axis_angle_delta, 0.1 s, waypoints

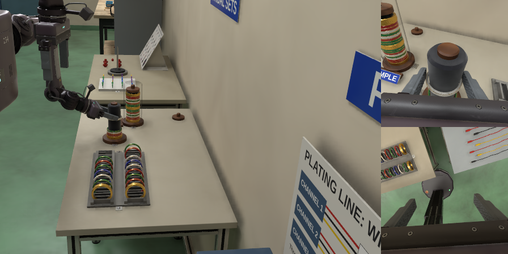R 348 -141 548, 0 0 -100, 0 -100 0, 110. L 309 646 116, 81 40 -42, 45 -90 0, 68. Base. Camera 736 -1193 858, -4 92 -39, 100 6 5

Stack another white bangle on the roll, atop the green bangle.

right position: 0.0 0.0 0.0; rotation: 0.67 -0.74 -0.04 0.1
left position: 0.0 0.0 -3.4; rotation: -0.12 -0.77 0.62 0.6; gripper: 6.0
base: 0.0 0.0 0.0
